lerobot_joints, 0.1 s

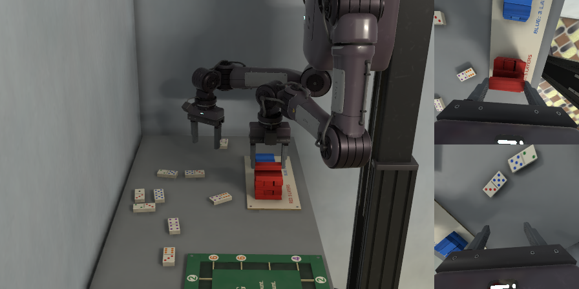R joints -5 -3 14 96 -52 -92 -19, 402 -241 76, 0 0 -100, 84 -54 0, 75. L joints 0 16 -73 110 40 -96 127, 217 -27 106, 0 1 -100, -100 -4 0, 74. Torso joints 859. Base. Camera 330 1409 813, 2 -91 -41, -100 -2 0
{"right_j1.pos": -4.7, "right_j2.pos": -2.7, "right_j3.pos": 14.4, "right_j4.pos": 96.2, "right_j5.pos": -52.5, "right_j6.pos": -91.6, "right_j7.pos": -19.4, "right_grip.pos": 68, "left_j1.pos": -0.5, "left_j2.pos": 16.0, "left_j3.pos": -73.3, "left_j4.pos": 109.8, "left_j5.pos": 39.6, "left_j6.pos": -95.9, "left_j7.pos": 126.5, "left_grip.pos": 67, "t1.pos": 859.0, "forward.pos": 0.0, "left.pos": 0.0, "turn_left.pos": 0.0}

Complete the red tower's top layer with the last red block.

{"right_j1.pos": -4.7, "right_j2.pos": -2.7, "right_j3.pos": 14.3, "right_j4.pos": 96.1, "right_j5.pos": -52.5, "right_j6.pos": -91.6, "right_j7.pos": -19.4, "right_grip.pos": 68, "left_j1.pos": 1.1, "left_j2.pos": 11.2, "left_j3.pos": -75.1, "left_j4.pos": 105.5, "left_j5.pos": 38.7, "left_j6.pos": -96.1, "left_j7.pos": 127.1, "left_grip.pos": 58, "t1.pos": 859.0, "forward.pos": 0.0, "left.pos": 0.0, "turn_left.pos": 0.0}
